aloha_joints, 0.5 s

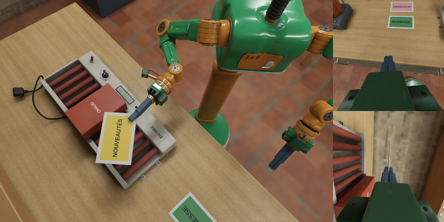R joints -50 36 25 143 -39 -53 -10, 334 -416 190, 80 -60 -7, 6 -5 100, 1. L joints 109 44 -120 118 -122 40 -122, 446 65 130, 54 -37 -76, -57 -82 0, 0. Torso joints 862. Camera 636 -312 892, -43 1 -90, -5 100 4
[1.901, 0.765, -2.102, 2.061, -2.134, 0.691, -2.133, 0.00, -0.876, 0.627, 0.438, 2.500, -0.675, -0.927, -0.171, 0.01, 0.862]

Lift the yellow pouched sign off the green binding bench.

[1.906, 0.764, -2.101, 2.061, -2.126, 0.694, -2.135, 0.06, -0.894, 0.579, 0.916, 2.422, -0.185, -0.999, -0.438, 0.00, 0.861]
